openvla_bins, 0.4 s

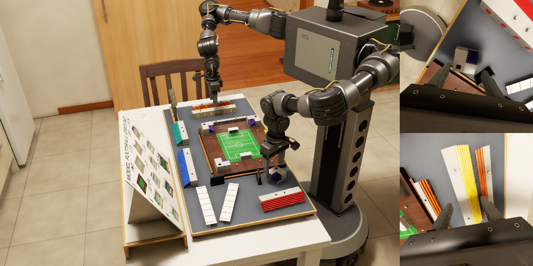R 69 -160 1992, 6 83 56, -19 -54 82, 64. L 289 129 1568, 6 83 56, -80 37 -48, 70. Base. Camera 1090, -6 -83 -56

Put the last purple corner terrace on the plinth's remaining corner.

128 128 128 128 128 128 149 130 132 132 128 127 127 163 128 128 128
